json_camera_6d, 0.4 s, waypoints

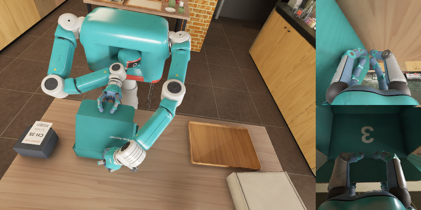R -209 30 705, -9 87 -48, 77 -24 -59, 38, tips 0 -23 123, 23 0 123, 0 28 123, -28 0 123. L -223 239 717, -64 35 68, 27 94 -23, 17, tips 0 14 123, 13 0 123, 0 -17 124, -13 0 123. Base. Camera 1636, 13 -65 -75
{"right": {"position": [-0.209, 0.030, 0.705], "rotation": [0.629, 0.423, 0.653, 0.772, -0.242, -0.587], "gripper": 0.038, "thumb": [0.000, -0.023, 0.123], "index": [0.023, 0.000, 0.123], "middle": [0.000, 0.028, 0.123], "ring": [-0.028, 0.000, 0.123]}, "left": {"position": [-0.223, 0.239, 0.717], "rotation": [0.716, -0.039, 0.697, 0.271, 0.935, -0.227], "gripper": 0.017, "thumb": [0.000, 0.014, 0.123], "index": [0.013, 0.000, 0.123], "middle": [0.000, -0.017, 0.124], "ring": [-0.013, 0.000, 0.123]}, "base": [0.000, 0.000, 0.000]}

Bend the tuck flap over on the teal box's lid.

{"right": {"position": [-0.209, 0.027, 0.710], "rotation": [0.639, 0.359, 0.680, 0.761, -0.167, -0.627], "gripper": 0.049, "thumb": [0.000, -0.032, 0.123], "index": [0.032, 0.000, 0.123], "middle": [0.000, 0.033, 0.123], "ring": [-0.033, 0.000, 0.123]}, "left": {"position": [-0.223, 0.239, 0.717], "rotation": [0.716, -0.037, 0.697, 0.271, 0.935, -0.229], "gripper": 0.016, "thumb": [0.000, 0.013, 0.123], "index": [0.014, 0.000, 0.123], "middle": [0.000, -0.016, 0.123], "ring": [-0.013, 0.000, 0.123]}, "base": [0.000, 0.000, 0.000]}
